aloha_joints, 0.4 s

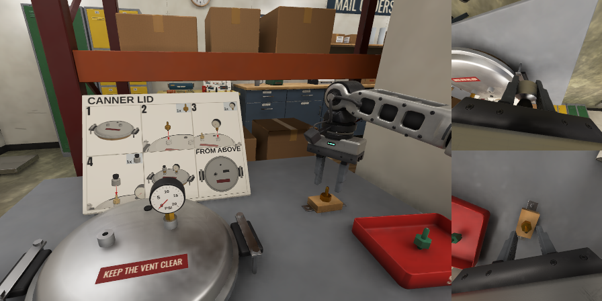R joints 107 50 -99 63 -82 99 -105, 529 -396 68, 0 0 -100, 89 46 0, 39. L joints -24 96 52 133 -77 78 -158, 360 265 120, 44 -24 -87, 48 88 0, 33. Torso joints 241. Base. Head -15 21. Camera 130 -25 334, 90 -25 -35, -27 -96 0
[-0.413, 1.684, 0.910, 2.323, -1.336, 1.361, -2.763, 0.30, 1.868, 0.878, -1.731, 1.100, -1.432, 1.721, -1.830, 0.36, 0.241, 0.000, 0.000, 0.000, -0.269, 0.359]

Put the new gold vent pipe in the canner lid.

[-0.413, 1.684, 0.910, 2.322, -1.335, 1.362, -2.763, 0.00, 1.839, 0.893, -1.787, 1.140, -1.421, 1.641, -1.799, 0.32, 0.240, 0.000, 0.000, 0.000, -0.269, 0.359]
